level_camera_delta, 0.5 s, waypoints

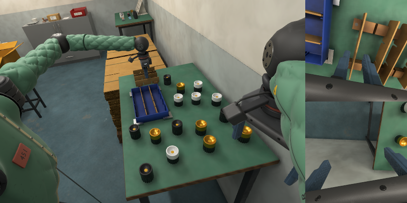R 182 319 214, 0 100 0, -44 0 90, 110. L -107 559 1021, 0 100 0, -18 0 98, 26. Base. Camera 638, -7 61 79, 99 12 0

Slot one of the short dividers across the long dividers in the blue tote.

R500500500500500500500 L500538500500500500500 B500500500
